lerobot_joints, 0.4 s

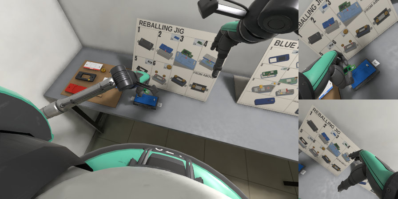R joints 67 45 -57 130 -131 102 -111, 419 -100 297, 0 0 -100, 100 0 0, 96, tips 15 -12 123, 21 106 124, 4 106 125, -13 107 122, -28 104 102. L joints 13 44 -40 126 16 -72 44, 400 131 73, 0 0 -100, -98 18 0, 11, tips 18 -28 107, 18 -64 108, 7 -44 65, -10 -42 57, -22 -41 52. Torso joints 346. Base. Camera 82 17 567, 48 13 -87, 25 -97 -1
{"right_j1.pos": 67.5, "right_j2.pos": 44.9, "right_j3.pos": -57.3, "right_j4.pos": 130.5, "right_j5.pos": -131.3, "right_j6.pos": 101.7, "right_j7.pos": -111.5, "right_grip.pos": 100, "right_thumb_x.pos": 14.9, "right_thumb_y.pos": -12.0, "right_thumb_z.pos": 123.1, "right_index_x.pos": 21.1, "right_index_y.pos": 105.6, "right_index_z.pos": 124.2, "right_middle_x.pos": 3.9, "right_middle_y.pos": 106.3, "right_middle_z.pos": 125.3, "right_ring_x.pos": -12.5, "right_ring_y.pos": 106.7, "right_ring_z.pos": 121.6, "right_little_x.pos": -28.2, "right_little_y.pos": 104.3, "right_little_z.pos": 102.2, "left_j1.pos": 12.7, "left_j2.pos": 44.1, "left_j3.pos": -39.7, "left_j4.pos": 125.6, "left_j5.pos": 15.8, "left_j6.pos": -72.3, "left_j7.pos": 43.9, "left_grip.pos": 12, "left_thumb_x.pos": 17.8, "left_thumb_y.pos": -28.0, "left_thumb_z.pos": 107.0, "left_index_x.pos": 17.5, "left_index_y.pos": -63.9, "left_index_z.pos": 108.5, "left_middle_x.pos": 6.6, "left_middle_y.pos": -44.1, "left_middle_z.pos": 64.8, "left_ring_x.pos": -10.5, "left_ring_y.pos": -41.8, "left_ring_z.pos": 57.4, "left_little_x.pos": -21.6, "left_little_y.pos": -41.1, "left_little_z.pos": 52.4, "t1.pos": 346.5, "forward.pos": 0.0, "left.pos": 0.0, "turn_left.pos": 0.0}

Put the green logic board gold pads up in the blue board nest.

{"right_j1.pos": 67.5, "right_j2.pos": 45.0, "right_j3.pos": -57.3, "right_j4.pos": 130.5, "right_j5.pos": -131.3, "right_j6.pos": 101.6, "right_j7.pos": -111.5, "right_grip.pos": 100, "right_thumb_x.pos": 14.9, "right_thumb_y.pos": -12.0, "right_thumb_z.pos": 123.1, "right_index_x.pos": 21.1, "right_index_y.pos": 105.6, "right_index_z.pos": 124.3, "right_middle_x.pos": 3.9, "right_middle_y.pos": 106.3, "right_middle_z.pos": 125.3, "right_ring_x.pos": -12.6, "right_ring_y.pos": 106.7, "right_ring_z.pos": 121.6, "right_little_x.pos": -28.2, "right_little_y.pos": 104.3, "right_little_z.pos": 102.2, "left_j1.pos": 11.9, "left_j2.pos": 37.4, "left_j3.pos": -42.5, "left_j4.pos": 122.1, "left_j5.pos": 5.0, "left_j6.pos": -77.2, "left_j7.pos": 51.8, "left_grip.pos": 0, "left_thumb_x.pos": 17.3, "left_thumb_y.pos": -30.3, "left_thumb_z.pos": 104.9, "left_index_x.pos": 18.5, "left_index_y.pos": -58.2, "left_index_z.pos": 106.1, "left_middle_x.pos": 6.6, "left_middle_y.pos": -44.1, "left_middle_z.pos": 65.6, "left_ring_x.pos": -10.7, "left_ring_y.pos": -42.1, "left_ring_z.pos": 57.1, "left_little_x.pos": -20.7, "left_little_y.pos": -40.2, "left_little_z.pos": 53.2, "t1.pos": 346.6, "forward.pos": 0.0, "left.pos": 0.0, "turn_left.pos": 0.0}
